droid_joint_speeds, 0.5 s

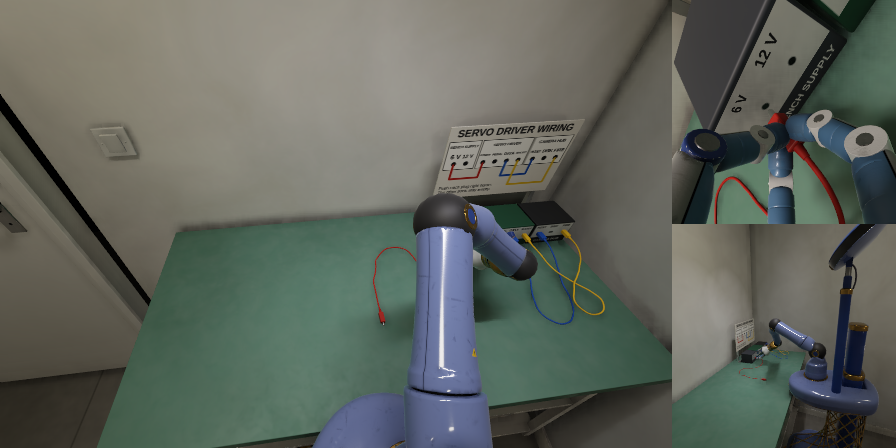R joints 10 61 -47 99 -59 -62 -123, 608 -324 59, 78 1 -62, -62 1 -78, 2, tips 0 -4 143, 11 4 145, -11 4 145. Torso joints 521. Base. Camera 23 140 751, 73 -9 -68, -12 -99 0

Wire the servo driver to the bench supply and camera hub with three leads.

[0.00, 0.02, 0.01, -0.06, 0.00, 0.03, 0.04, 0.88, 0.000, 0.000, 0.000, 0.000, 0.000, 0.000, 0.000, 0.000, 0.002, 0.000, 0.000, 0.000, 0.000]
